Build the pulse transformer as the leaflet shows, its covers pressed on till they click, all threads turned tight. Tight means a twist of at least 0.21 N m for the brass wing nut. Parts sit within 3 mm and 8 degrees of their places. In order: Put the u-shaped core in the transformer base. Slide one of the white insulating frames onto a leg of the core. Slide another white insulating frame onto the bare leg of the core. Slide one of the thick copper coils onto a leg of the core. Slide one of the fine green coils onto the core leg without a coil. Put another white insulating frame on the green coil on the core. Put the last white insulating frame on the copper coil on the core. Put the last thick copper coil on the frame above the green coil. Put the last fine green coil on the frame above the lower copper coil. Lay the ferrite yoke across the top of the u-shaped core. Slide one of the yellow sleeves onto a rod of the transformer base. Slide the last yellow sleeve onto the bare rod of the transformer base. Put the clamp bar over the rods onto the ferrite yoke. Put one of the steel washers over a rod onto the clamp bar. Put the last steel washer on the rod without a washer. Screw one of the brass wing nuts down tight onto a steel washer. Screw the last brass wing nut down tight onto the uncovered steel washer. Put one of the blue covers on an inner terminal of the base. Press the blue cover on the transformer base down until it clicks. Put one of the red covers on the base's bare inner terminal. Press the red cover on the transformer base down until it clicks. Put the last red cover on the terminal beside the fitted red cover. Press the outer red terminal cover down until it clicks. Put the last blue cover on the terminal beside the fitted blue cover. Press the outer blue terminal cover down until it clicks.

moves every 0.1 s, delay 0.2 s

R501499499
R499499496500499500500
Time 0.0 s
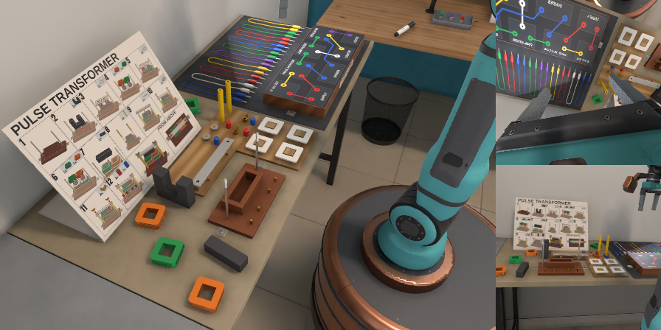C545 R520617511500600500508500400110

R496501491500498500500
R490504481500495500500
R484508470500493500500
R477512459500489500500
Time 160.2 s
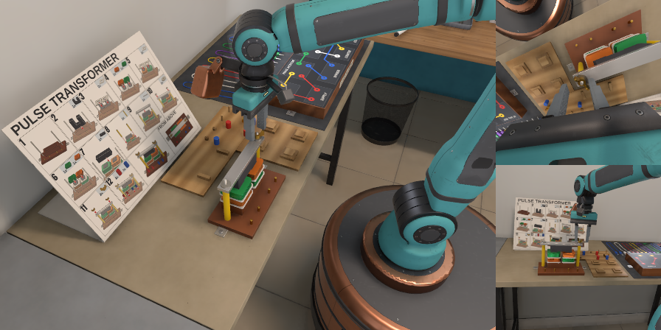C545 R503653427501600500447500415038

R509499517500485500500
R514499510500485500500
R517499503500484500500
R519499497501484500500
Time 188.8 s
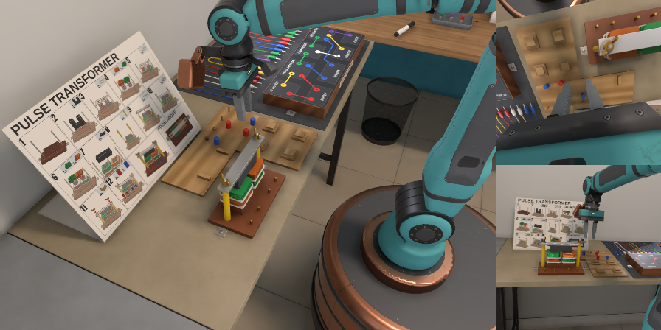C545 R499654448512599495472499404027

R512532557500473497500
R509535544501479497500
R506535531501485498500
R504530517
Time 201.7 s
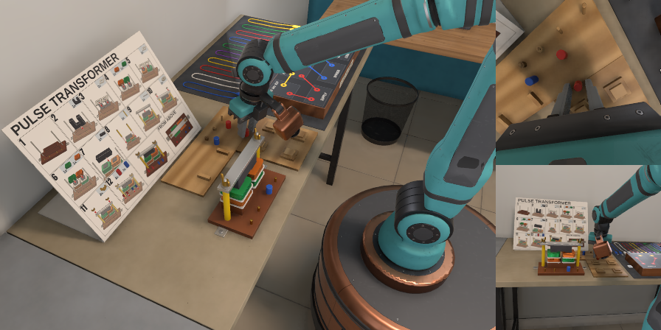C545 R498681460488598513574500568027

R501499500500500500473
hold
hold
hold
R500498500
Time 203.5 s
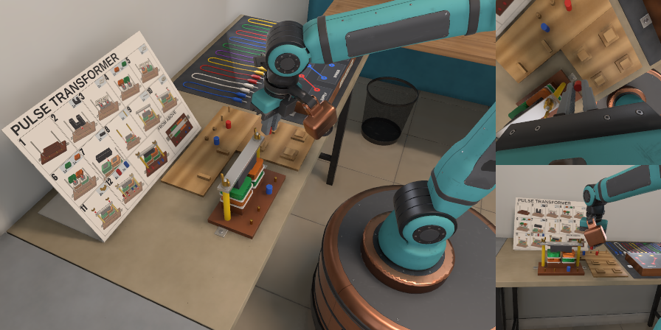C545 R513657433488598514574500567014

R500502448
R487514446
R478523444
R473530445
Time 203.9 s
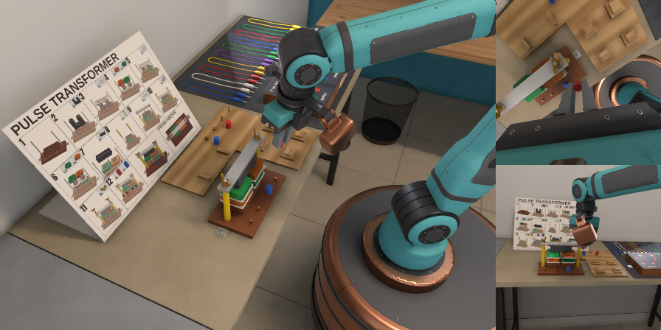C545 R517654417488598514574500567014

R474535449
R478537459
R484537469
R491532481
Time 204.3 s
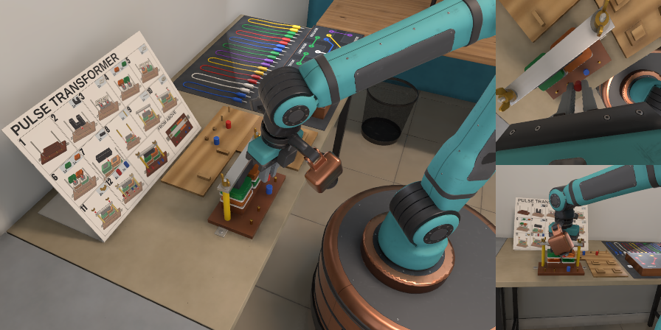C545 R509664399489598514574499567014

R496525491
R499515497
hold
hold
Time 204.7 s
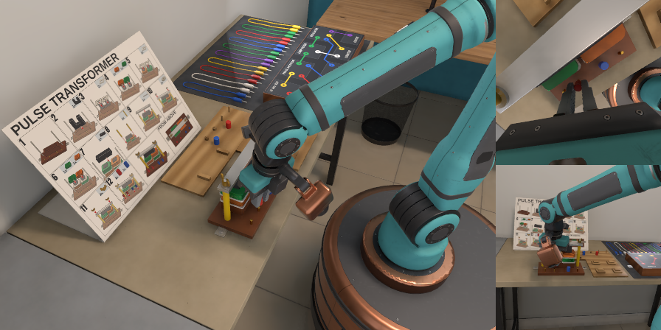C545 R506675393488598513574500568014

hold
R501499500
hold
R501499500
R501500500
R501502500500499500500
R501504500
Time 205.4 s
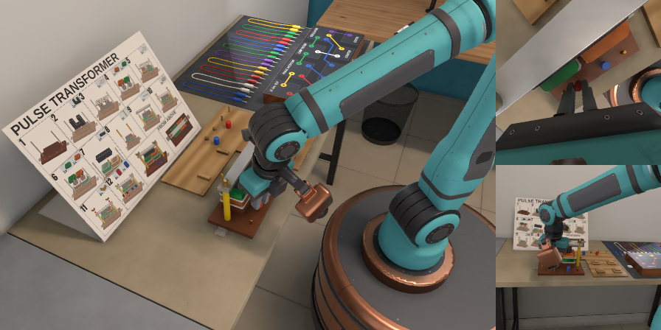C545 R506675393488598513574500568014

R500506500
R500506500
R501507500
R501507500
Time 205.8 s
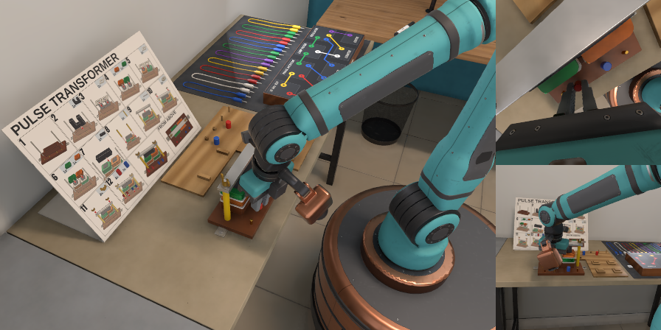C545 R506677393488598513573500568014

R501505500
hold
hold
hold
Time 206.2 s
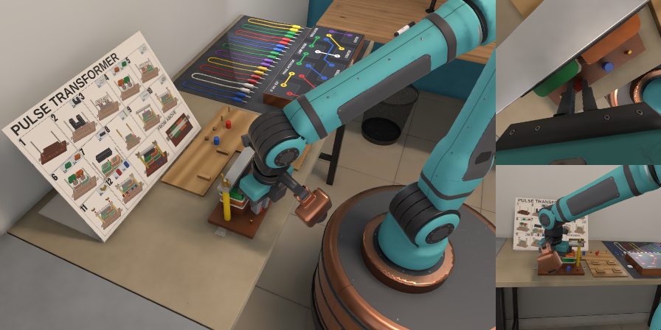C545 R506679393488598513573500568014

R501499500500500500510
R501498500500500500508
R501492500
R501486501
R502485503
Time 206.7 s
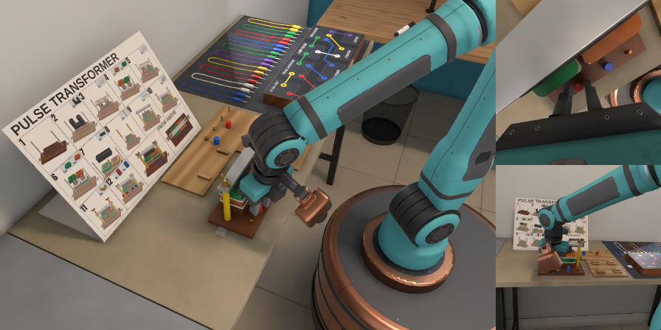C545 R506679393488598513573500568022

R503488505
R505494509
R506498511
R505504510
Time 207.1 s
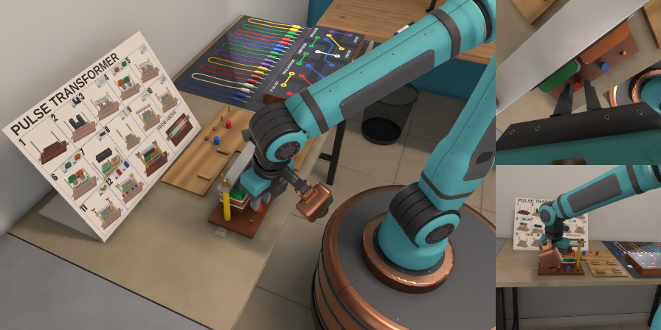C545 R506676394488598513573500568022

R503509506
R501512503
R501514501
R501514501
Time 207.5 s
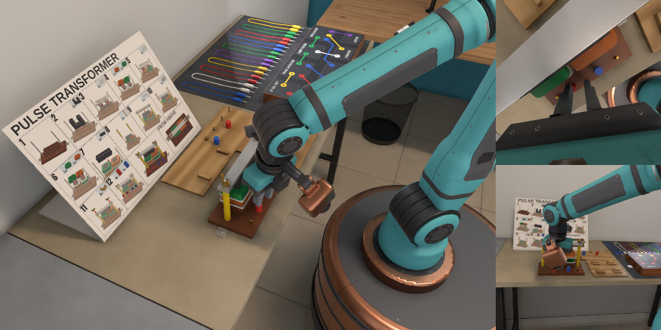C545 R508676396488599513573500568022

hold
hold
R501500502502500499505
R501487502
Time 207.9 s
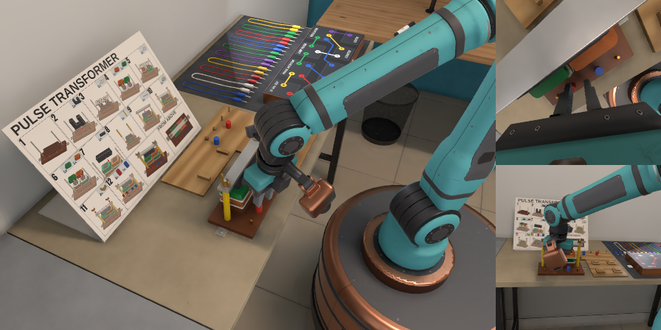C545 R508676396487599511573502568022

R501471504
R501456507
R504446515500499500500
R506442523500498500500
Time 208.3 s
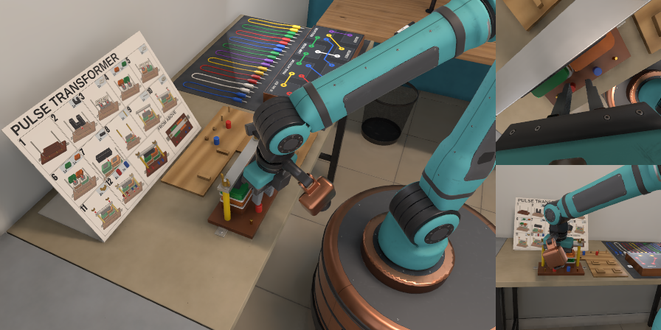C545 R507674397488598513573500568027

R507442533500497500500
R507444540500497500500
R505452546500497500500
R501463549501497500500
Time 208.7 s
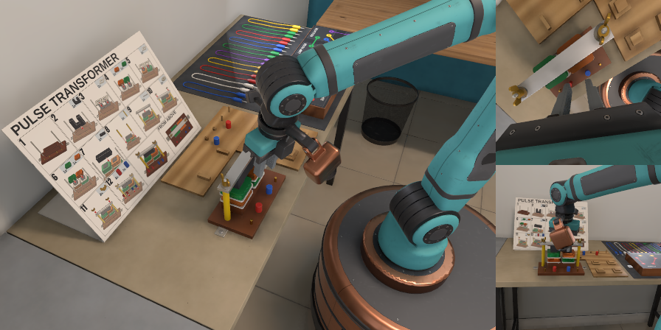C545 R509656403488599512572500570027

R494480553501497500500
R486496555
R480512557501498500500
R475521559501498500500
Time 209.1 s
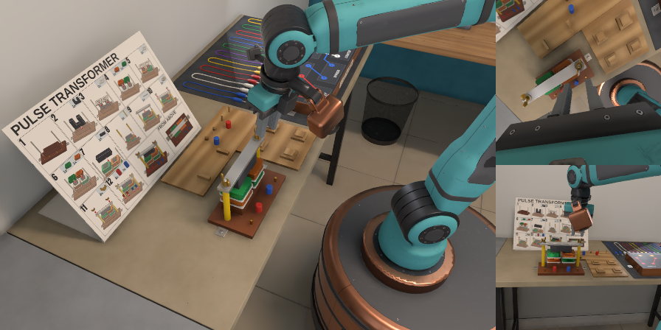C545 R509642419487599511569500572027

R473526560501498500500
R472529561501498500500
R472529561501498501500
R472530560501498501500
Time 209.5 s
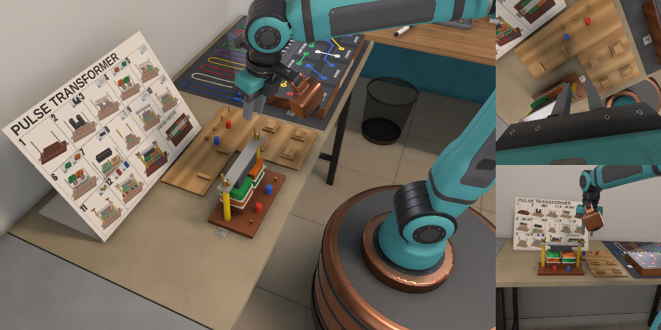C545 R501647438487599511567500574027

R474532556501498501500
R476536550501498500500
R481539540
R487539528500499500500
